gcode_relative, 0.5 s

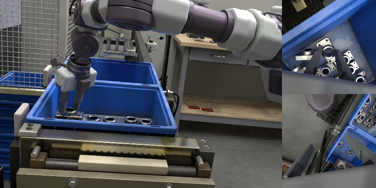R 446 30 1146, 0 0 -100, 0 100 0, 104. L 538 459 893, 28 0 -96, 5 -100 2, 39. Camera -247 997 1238, 65 -70 -28, -71 -70 10

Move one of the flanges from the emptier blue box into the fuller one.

T2 G91 G1 X1.3 Y-1.2 Z-29.2 A0.0 B0.0 C0.0 S0.0
